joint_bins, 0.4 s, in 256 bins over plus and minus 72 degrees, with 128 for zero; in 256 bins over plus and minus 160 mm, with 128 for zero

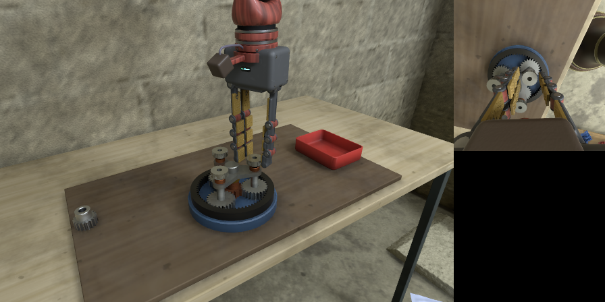R joints 14 16 35 98 0 30 89, 530 -123 122, 0 -1 -100, -98 21 0, 37. Torso joints 262. Base. Camera 349 308 367, 43 -78 -46, -88 -47 -3

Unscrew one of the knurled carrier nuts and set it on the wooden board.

128 128 128 128 129 128 207 46 128 128 128 128
